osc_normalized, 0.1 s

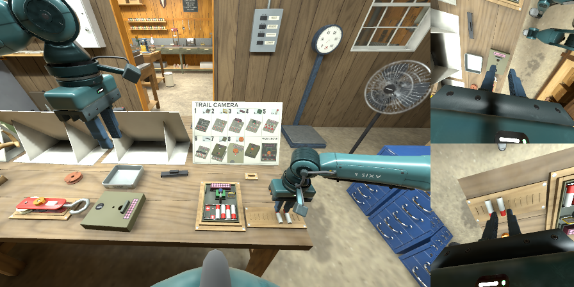R 388 -221 924, 0 1 -100, 2 100 1, 20. L 393 233 1204, 2 2 -100, -100 1 -2, 28. Base. Head 0 37. Camera 116 -1 1399, 80 0 -60, 0 -100 0

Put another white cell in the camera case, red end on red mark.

[0.001, -0.003, -0.011, 0.000, 0.000, 0.000, 0.63, 0.000, 0.000, 0.000, 0.000, 0.000, 0.000, 0.49, 0.000, 0.000, 0.000, 0.000, 0.000]
